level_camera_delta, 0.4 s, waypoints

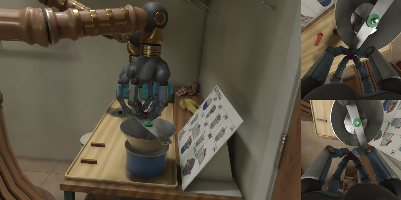R 3 283 738, -2 100 1, 77 2 -64, 22, tips 0 -20 178, 20 -1 178, 0 21 177, -21 0 177. L -39 346 936, 0 100 0, 22 0 -98, 22, tips 0 19 178, 21 0 178, 0 -22 179, -21 0 179. Base. Camera 1337, 2 31 95, 100 -6 0

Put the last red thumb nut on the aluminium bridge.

R565536495500501498485t500508495i485500492m500486493r515500492 L500501500500500500485t501488494i488500494m500518490r514500493 B500500500
